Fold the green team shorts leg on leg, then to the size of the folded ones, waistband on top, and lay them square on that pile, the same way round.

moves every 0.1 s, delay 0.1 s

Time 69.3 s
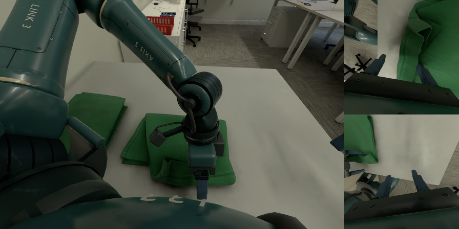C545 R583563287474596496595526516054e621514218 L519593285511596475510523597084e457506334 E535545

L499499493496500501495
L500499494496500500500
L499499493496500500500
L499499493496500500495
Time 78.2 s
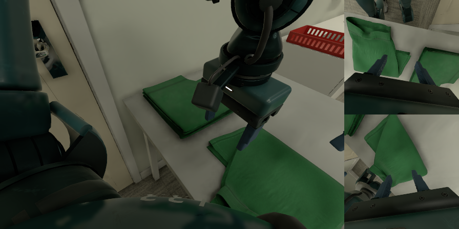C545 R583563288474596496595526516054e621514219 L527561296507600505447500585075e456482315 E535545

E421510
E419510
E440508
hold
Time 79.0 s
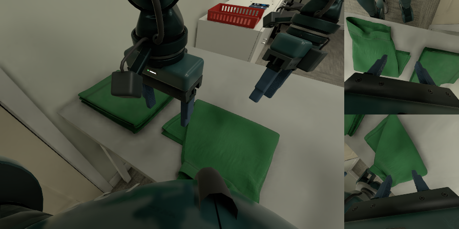C548 R554562315478596486582526551054e615513267 L499559301505600507418500558075e426480292 E512548

hold
R501501500499503499503 L506500499
R502501500498506499500 L513501497
R503501501497508498500 L517502496
R503502501497509498500 L517502496
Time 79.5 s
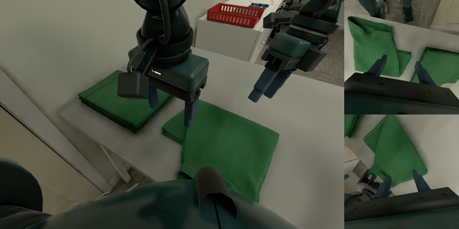C548 R554562315478596486584526547057e615512267 L502560301505600507418500558075e429480292 E512548

R502503501496509498500 L518502496
R503503501496510498503 L520503495
R503503501496511497500 L521504495
R503504500496511497500 L521504495
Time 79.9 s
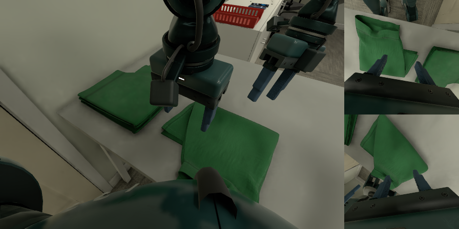C548 R555563316479596483590526536060e615512267 L509560299505600507418500558075e438479294 E512548

R503505500496512497500 L522504495
R503505501495513497504 L522505495501501499500
R503505501495513497500e498497501 L522506495
R503506501495513497500e498497501 L522507495
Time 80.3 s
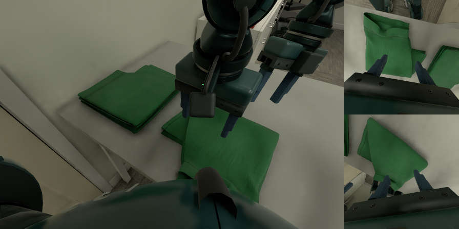C548 R557565316480596481596523517064e614512268 L518562297505600507418500558075e448479294 E512548

R504507501495514497500e498499501 L521507495
R503508500495514497504e499500501 L520508495
R502508500495514497500 L519509495
R502508500495515496500 L518509496
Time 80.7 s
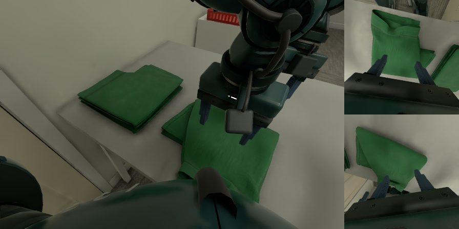C548 R558568316480595477598519493068e613511268 L529566294505600508419500558075e458480294 E512548

R502509501495515496500 L517510497
R502509501494515497504 L515510496
R502510500494515497500 L513510497
R502510500495514496500 L511511498501501500500
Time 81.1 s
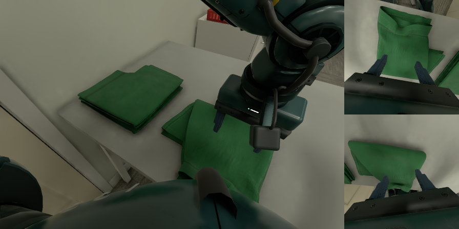C548 R559572316480594474594512469072e613512269 L536570293505600508419500558075e466482294 E512548

R501509500495514496500 L509511498
R500509500495515497503e498500502 L507511498
R500510500495513498500e498499502 L505511499500500499500e508502498
R500510500496509498500 L504511499
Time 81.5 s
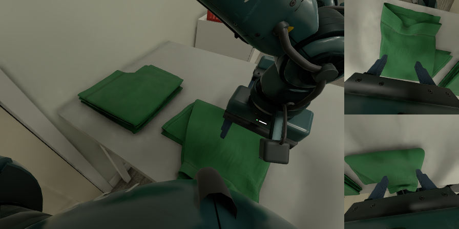C548 R559576316478593471586504448075e612513271 L540575292505600508419499559075e472484294 E512548

R500511500498505499500 L502511500
R500512500 L501512500
R500512499 L500512500
R500512500 L499513500
